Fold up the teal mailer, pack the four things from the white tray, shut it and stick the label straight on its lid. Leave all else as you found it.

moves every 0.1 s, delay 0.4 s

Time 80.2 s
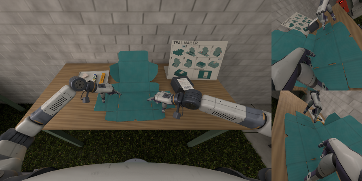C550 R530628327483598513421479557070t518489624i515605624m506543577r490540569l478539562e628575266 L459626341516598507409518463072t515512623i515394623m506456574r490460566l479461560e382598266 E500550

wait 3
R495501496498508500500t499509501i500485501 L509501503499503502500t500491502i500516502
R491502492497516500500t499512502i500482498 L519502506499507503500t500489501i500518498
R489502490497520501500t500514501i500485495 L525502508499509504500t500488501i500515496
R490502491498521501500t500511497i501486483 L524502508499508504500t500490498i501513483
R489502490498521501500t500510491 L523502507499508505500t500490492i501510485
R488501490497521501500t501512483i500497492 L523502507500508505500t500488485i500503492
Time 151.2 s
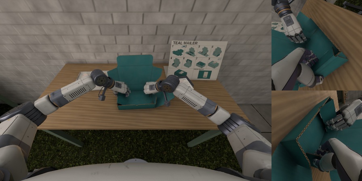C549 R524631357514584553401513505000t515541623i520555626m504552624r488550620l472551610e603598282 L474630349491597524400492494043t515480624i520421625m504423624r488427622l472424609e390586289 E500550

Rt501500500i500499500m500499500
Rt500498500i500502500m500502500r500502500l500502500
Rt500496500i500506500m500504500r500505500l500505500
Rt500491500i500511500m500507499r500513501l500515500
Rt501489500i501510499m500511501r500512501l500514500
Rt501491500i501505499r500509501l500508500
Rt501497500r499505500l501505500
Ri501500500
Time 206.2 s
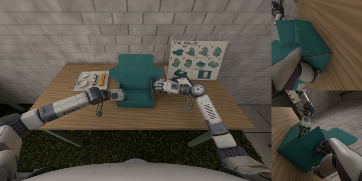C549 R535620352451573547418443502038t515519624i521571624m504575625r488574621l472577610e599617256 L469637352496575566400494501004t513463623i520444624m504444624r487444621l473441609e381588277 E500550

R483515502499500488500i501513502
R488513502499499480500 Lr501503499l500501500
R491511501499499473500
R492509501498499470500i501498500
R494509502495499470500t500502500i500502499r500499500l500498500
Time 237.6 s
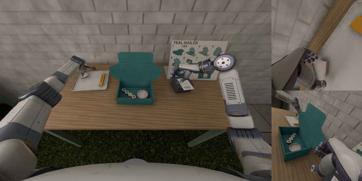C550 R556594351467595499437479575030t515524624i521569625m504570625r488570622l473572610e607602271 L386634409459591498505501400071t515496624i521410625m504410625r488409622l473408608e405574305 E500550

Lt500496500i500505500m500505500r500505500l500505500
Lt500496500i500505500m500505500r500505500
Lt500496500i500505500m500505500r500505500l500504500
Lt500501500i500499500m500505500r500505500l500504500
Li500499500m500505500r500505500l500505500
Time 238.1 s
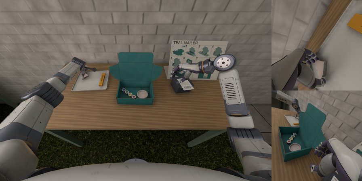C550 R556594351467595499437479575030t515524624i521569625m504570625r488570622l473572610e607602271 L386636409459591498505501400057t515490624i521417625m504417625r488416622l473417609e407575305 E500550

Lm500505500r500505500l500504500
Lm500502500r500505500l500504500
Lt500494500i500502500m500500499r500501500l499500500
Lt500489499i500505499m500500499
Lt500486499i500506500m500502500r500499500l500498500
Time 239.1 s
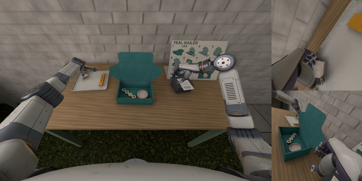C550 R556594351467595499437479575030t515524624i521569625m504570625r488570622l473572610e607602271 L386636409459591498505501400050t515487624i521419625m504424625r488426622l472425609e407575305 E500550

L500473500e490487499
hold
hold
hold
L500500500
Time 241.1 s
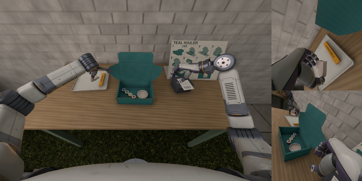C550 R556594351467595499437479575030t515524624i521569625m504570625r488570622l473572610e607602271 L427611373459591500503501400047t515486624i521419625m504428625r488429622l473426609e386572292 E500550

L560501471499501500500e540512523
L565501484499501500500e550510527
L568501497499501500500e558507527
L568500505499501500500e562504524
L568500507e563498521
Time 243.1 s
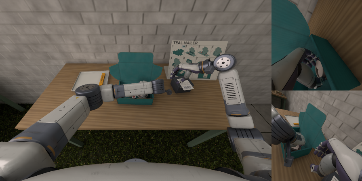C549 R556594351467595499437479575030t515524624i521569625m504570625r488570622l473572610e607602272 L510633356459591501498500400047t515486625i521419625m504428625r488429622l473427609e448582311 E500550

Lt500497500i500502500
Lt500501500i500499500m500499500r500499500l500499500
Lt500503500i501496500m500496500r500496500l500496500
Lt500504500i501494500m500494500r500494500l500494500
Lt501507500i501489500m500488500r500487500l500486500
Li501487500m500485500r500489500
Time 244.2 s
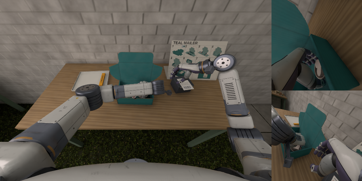C549 R556594351467595499437479575030t515524624i521569625m504570625r488570622l473572610e607602272 L510634356459591502497501400062t515494625i520415625m504417625r488417622l473413610e448582310 E500550

Lt500499500i501496500
Li501497500
Li501498500
Li501499500m500501500
hold
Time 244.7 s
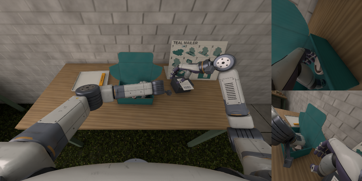C549 R556594351467595499437479575030t515524624i521569625m504570625r488570622l473572610e607602272 L510634356459591502497501400068t515493624i521406625m504413625r488414622l473412609e448582310 E500550

Li501499500m500501500
Li501500500
L499498500i501500500
L499490501i501501500e499492504
L499474501e498485507
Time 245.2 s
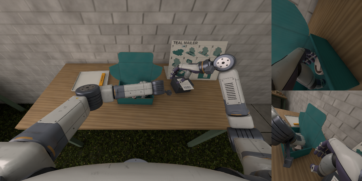C550 R556594351467595499437479575030t515524624i521569625m504570625r488570622l473572610e607602271 L510634356459591502497501400066t515492624i521407625m504414625r488414622l473412609e448582310 E500550

L500459500i499503500e497480508
L500451496i499506500e498478508
L496453492500502500500t500495500i499506500m500505500r500505500l500505500
L474471489500513500500i500512500
L450490486499525500500i500511500m500505500r500505500
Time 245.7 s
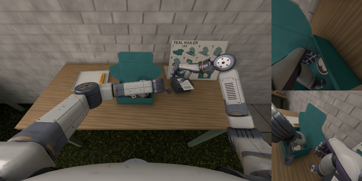C550 R556594350467595499437479575030t515524624i521569625m504570625r488570622l473572610e607602271 L510629356459591502498501400066t515492624i522408625m504414625r488414622l473412609e448579311 E500550

L433503485499532501500t500496500i500505500m500505500r500505500l500504500e402496485
L431505483500534500500t500496500i500503500m500505500r500505500l500504500e399492472
L432504483500534500500t500496500e400488459
L434504483499533500500t500499500m500501500e405485446
L434504489499533501500t500494499i500504499m500502499e416480438
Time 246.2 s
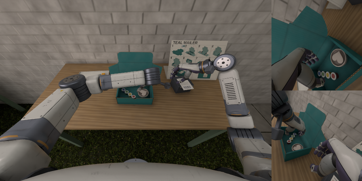C550 R556594351467594499437479575030t515524624i521569625m504570625r488570622l473572610e607602271 L500612352460591509481501402053t515488624i521421625m504419625r488419622l473417609e431572313 E500550

L436504499499533500500t500498500i500501500m500501500e431476436
L443504520499529500500t500499500i500499500m500499500
L452502541500524499500m500499500
L461502555500520499500t500501500m500499500
L465501560500517500500
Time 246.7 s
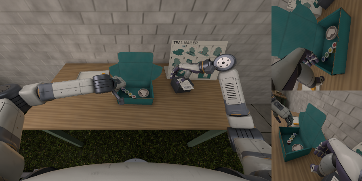C550 R556594351467594499437479575030t515524624i521569625m504570625r488570622l473572610e607602271 L467614346471591529429500430044t515483624i521424625m504424625r488423622l473421609e384566292 E500550

L468501560500516500500
L469501558501516500500
L470502555501516500500
L472502552500515500500
L477511544500513500500
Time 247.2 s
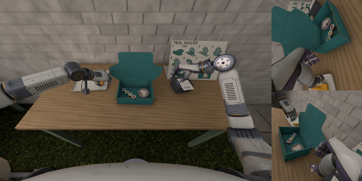C550 R556595351467595499437479575030t515524624i521569625m504570625r488570622l473572610e607602271 L444615365485591538406500465043t515482624i521424625m504424625r488423622l473421609e373558281 E500550

L481527535501510501500
L487530522501506501500
L493517510
hold
hold
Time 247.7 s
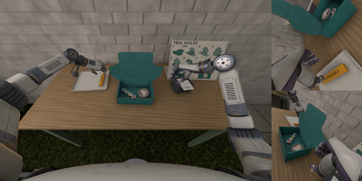C550 R556595351468595499437479575030t515524624i521569625m504570625r488570622l473572610e607602271 L430616392497592540400501490044t515483624i521424625m504424625r488423622l473421609e388564296 E500550

L499500500
hold
hold
hold
L500502500
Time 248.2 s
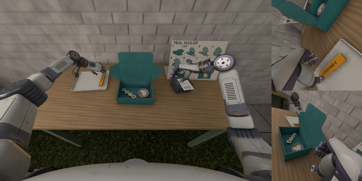C550 R556594351467595499437479575030t515524624i521569625m504570625r488570622l473572610e607602271 L427624398499591541400500496044t515483624i521424625m504424625r488423622l473421609e396568301 E500550

L500513501
L501524502
L501528502
L500523501
L499517500
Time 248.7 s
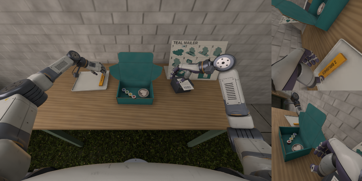C550 R556594351467595499437479575030t515524624i521569625m504570625r488570622l473572610e607602271 L427624398498591541400500496044t515483624i521424625m504424625r488423622l473421609e396568301 E500550

L500510500t500495500i500505500m500505500r500505500l500504500
hold
Lm500505500r500505500l500504500
Lt500496500i500504500m500505500r500505500l499504500
Lt500496500i500504500m500505500r500505500l499504500
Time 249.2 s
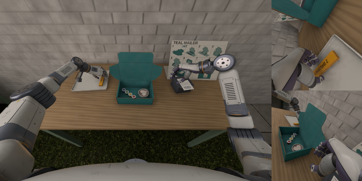C550 R556595351467595499437479575030t515524624i521569625m504570625r488570622l473572610e607602271 L427635399498591541400500496044t515483624i521424625m504424625r488423622l473421609e401573303 E500550

Li500504500m500505500r500505500l500504500
Lt500496500i500504500m500505500r500505500l500505500
Lt500496500i500504500m500505500r500505500l500505500
Lt500501500i500504500m500501500r500505500l500505500
Lt500498500i500501500l500506500
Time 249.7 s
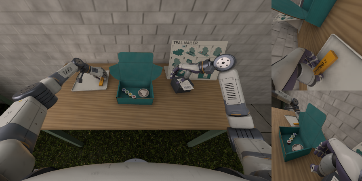C550 R556594351467595499437479575030t515524624i521569625m504570625r488570622l473572610e607602271 L427637399498591541400500496031t515477624i521430625m504431625r488431622l472427609e402574303 E500550

Lt500493498i500502499m500501499
Lt501487497i499503499m500503499
L500499500i499505499
L500494500i500506499m500504499r500501500e496493500
L500486500t501490498i500508498m500505499l500501500
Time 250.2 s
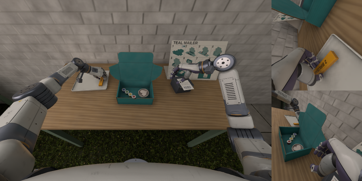C550 R556594351467595499437479575030t515524624i521569625m504570625r488570622l473572610e607602271 L427637399498591541400500496025t515476625i521435626m504435625r488439622l472435609e402574303 E500550

L500472500
L500464500r500501500l500501500
L499474499
L500489499
hold
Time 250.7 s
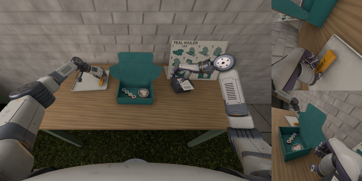C550 R556594351467595499437479575030t515524624i521569625m504570625r488570622l473572610e607602271 L427634399498591541400500495021t515472624i521433626m504436625r488440622l472438609e400572303 E500550

hold
hold
L503477496500499500500
L506457490500497500500
L511461477500493500500e465479477
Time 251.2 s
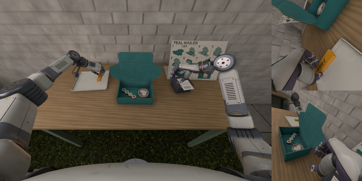C550 R556594351467595499437479575030t515524624i521569625m504570625r488570622l473572610e607602271 L427624399498591541400500495021t515472624i521434626m504437625r488441622l472439609e397567302 E500550

L517483464500489500500e462485471
L522497455500486500500e463487467
L527500450500484499500e468486468
L530501444500482499500
L531500442499482499500
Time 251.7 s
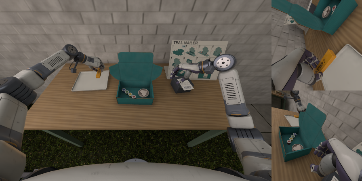C550 R556594351467595499437479575030t515524624i521569625m504570625r488570622l473572610e607602271 L429612394496591541400500491021t515472624i521434626m504437625r488441622l472439609e388562297 E500550

L530499443499482499500
L530500444499482499500
L532501447499480500500
L537501454500477500500
L543500470500473500500
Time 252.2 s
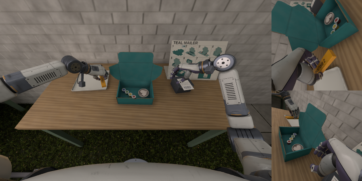C550 R556594351467594499437479575030t515524624i521569625m504570625r488570622l473572610e607602271 L441612369484591538407500463021t515472624i521434626m504437625r488441622l472439609e373555282 E500550

L548499491500470499500
L551499509500468499500
L552500519500468500500e575513556
L553501522500468500500e582508549
L552499523500468501500
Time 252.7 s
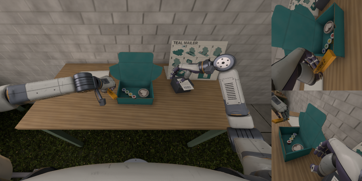C549 R556594351468595499437479575030t515524624i521569625m504570625r488570622l473572610e608602272 L458612344472591530427500431021t515472624i521434626m504437625r488441622l472439609e377560285 E500550

L547506522500472501500
L536521523500478500500
L522535520500486500500
L509538512500493500500
L502533504
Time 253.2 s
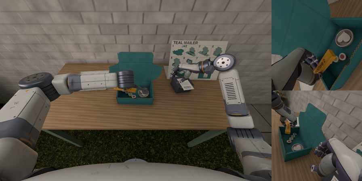C550 R556594351468595499437479575030t515524624i521569625m504570625r488570622l473572610e607602271 L484611351461591510475500403021t515472624i521434626m504437625r488441622l472439609e413566310 E500550

L499525500
L499516500
L500509500e499501499
L500505500t500494499i500505499m500502500
Lt500499500i500501500m500501500
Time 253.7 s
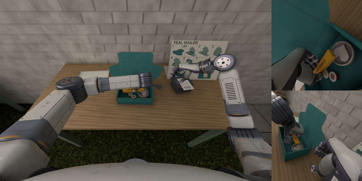C550 R556594351468595499437479575030t515524624i521569625m504570625r488570622l473572610e607602271 L494626358459591500498500400021t515472624i521434626m504437625r488441622l472439609e433575313 E500550

Lt500502500i500498500m500498500r500498500l500498500
Lt500504500i500496500m500495500r500495500l500495500
Lt500506500i500493500m500491500r500488500l500491500
Li500495500m500492500r500488500l500490500
Lt500503500i500498500l500491500
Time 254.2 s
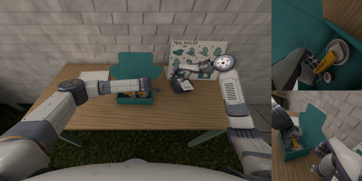C550 R556595351467595499437479575030t515524624i521569625m504570625r488570622l473572610e607602271 L494631358459591501498500400022t515473624i521433626m504437625r488441622l472439609e433577312 E500550

Ll500495500
hold
hold
L500498500
L500493500
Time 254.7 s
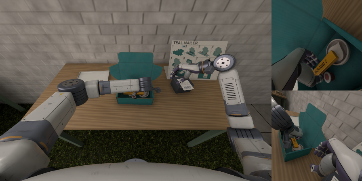C550 R556595351467595499437479575030t515524624i521569625m504570625r488570622l473572610e607602271 L494631358459591501498500400036t515479624i521427626m504428625r488428622l473427609e433577312 E500550

L500483500
L499468500
L499459498
L500459492e497479506
R493491501500502498500t500502500i500499500m500499500r500498500l500498500 L489470488500500494500t500495500i500505500m500505500r500505500l500504500
R478473503502506494500t500506499i500497500m500498500 L464482490500500482500
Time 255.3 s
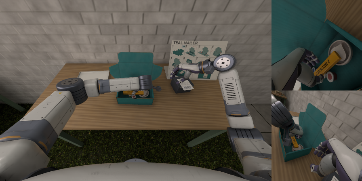C550 R556595351467595499437479575030t515524624i521569625m504570625r488570622l473572610e607602271 L494626358459591501498500400037t515479624i521427626m504427625r488427622l473425609e432575312 E500550

R463458504503509490500t500502500i500499500m500499500 L441491493499500471500t500498500i500502500m501500500l500504500
R455451504504510489500t500506499i500497500m500498500e481475545 L430494493499500466500t500494499i500504499m501501500
R456451505504510489500t500498501i500499500m500499500e474471549 L432495493499500465500t500499500i500501500m500502500
R459452506504511490500 L436495495499500466500t500496499i500503499
R461457513502514491500i500501500 L442492503500498466500t500501500i500499500e433491429
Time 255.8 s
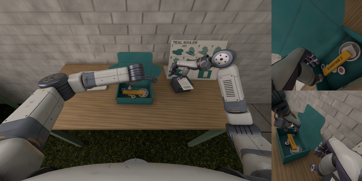C550 R551588351472596502440481578026t515527624i521568625m504569625r488568622l473570610e605600275 L485611354474597501498501400028t515475624i521432626m504431625r488431622l473429609e420569312 E500550

R461465525500520493500t500499500 L449487516501495466500e454489442
R461475538499525495500 L457483529502493466500e473492460
R463483547498528497500 L464481539502491467500
R468494547498527499500 L468480544503490468500
R474507541498524500500e465478515 L470479546503489468500
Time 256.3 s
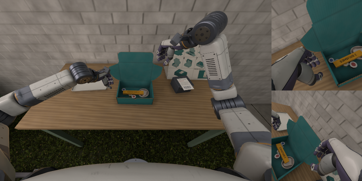C550 R533566355490599511453486587025t515526625i521567625m504567625r488568622l473570610e593584299 L459608352528596500498501400023t515472624i521434625m504433625r488432622l473430609e376572281 E500550

R482515528499517500500e481485508 L476483537503490473500
R492511515500509500500e494492503 L487491521501494485500
L497497506500498495500
hold
R502501499500500500500
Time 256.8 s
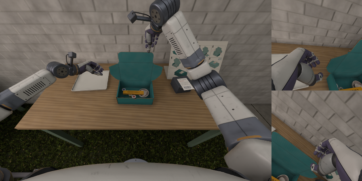C550 R516559376500600509494491599026t515526624i521567625m504567625r488568622l473570610e571567314 L442597371575565511514501401025t515473624i521432625m504433625r488432622l473430609e369571269 E500550

R500501500
L500501500
hold
R500501500 L501501500
hold
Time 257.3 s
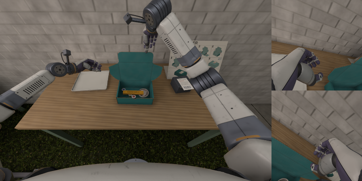C550 R513562379500600509503491600026t515526624i521567625m504567625r488568622l473570610e569565315 L439594377582554516519500402025t515473624i521432625m504433625r488432622l473430609e370573270 E500550

R499500500 L500501500
hold
hold
R501510498t500501500r500499500l500499500
R502519496i500499500m500499500
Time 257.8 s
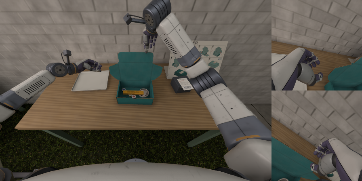C550 R513562379501600509503491600026t515526624i521567625m504567625r488568622l473570610e569565314 L439594377582555516519500402025t515473624i521432625m504433625r488432622l473430609e370573270 E500550

R502524497
R501521499t500505500i500495500m500495500r500495500l500495500
R500514499m500495500
Rt500505500i500495500m500495500r500495500l500495500
Rt500505500i500495500m500495500r500495500l500494500
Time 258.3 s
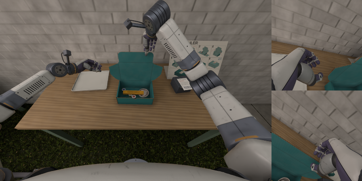C550 R514567378501600509503491600025t515527624i521567625m504567625r488567622l473569610e570568314 L439594377582555516519500402025t515473624i521432625m504433625r488432622l473430609e370573270 E500550

Rt500504500i500495500m500495500r500495500l500494500
Rt500505500i500495500m500495500r500495500l500494500
Rt500505500i500495500m500495500r500495500l500494500
Rt500505500i500495500m500495500r500495500l500494500
Rt500505500i500494500m500495500r500495500
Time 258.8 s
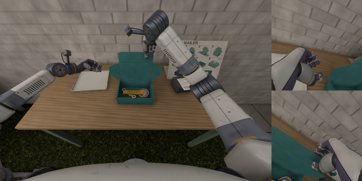C550 R514572378501600509503491600011t515534625i521560625m504560625r488560622l473562610e571572312 L439594377582555516519500402025t515473624i521432625m504433625r488432622l473430609e370573270 E500550

Rt500502499i500498499m500499499r500494500l500496499
Rt501512495i499495497m500498498r500498499
Rt502523490i499491495m500496497r500496498l500498500
R500500500501500500500t503530486i499488495m500494497r501495498
R500500495508500500500t503528487i499488495r501495498l501499499
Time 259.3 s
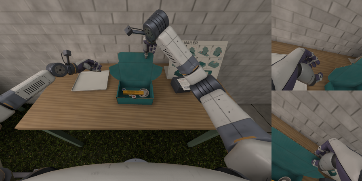C550 R514571378501600509502491600000t515538625i521553626m504553626r488553622l473553610e571572312 L439594377582555516519500402025t515473624i521432625m504433625r488432622l473430609e370573270 E500550

R500501490517500500500m501494497l502497499
R500502486522500500500
R500504485524501500500l502498499
R499507484526501500500
R499510484528501499500
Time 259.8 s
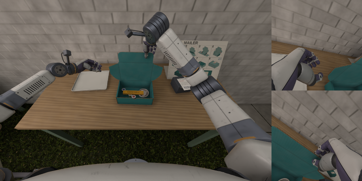C550 R514572377501599516502484599000t515540624i521552625m503553625r488552622l472552609e572573312 L439594377582554516519500402025t515473624i521432625m504433625r488432622l473430609e370573269 E500550

R499513487527500499500e521523479
R500516491526500500500
R500518497522500500500t502525488i499485493m500492496r501493497l504498499
R500520501519501500500
R500523504517501500500 L500502502500500500500
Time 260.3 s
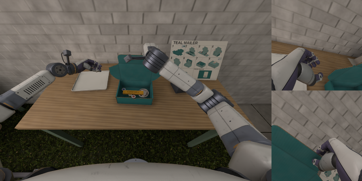C549 R514573371502582558502442582000t515541624i521554625m504554625r487554623l471553609e583585304 L439594377582554516519500402025t515473624i521432625m504433625r488432622l473430609e370573270 E500550

R500525506516500500500t503524488m501492496r501494497l502499500
R500525507515500500500e504514487
R500523507515500500500e502512489
R500523508516500500500e499511490
R500523509516500500500t503525488i498486494m500493497r500496498l502499500
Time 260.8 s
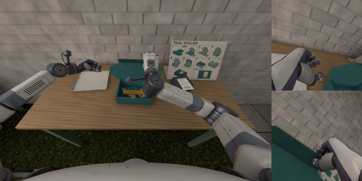C549 R514577370502554584501416554000t516542623i522554625m504554625r487554623l471552609e589595295 L439594377582554516519500402025t515473624i521432625m504433625r488432622l473430609e370573270 E500550

R500523510516500500500
R500522511515500500500
R500523512515500500500
R499521510514500499500
R499513495
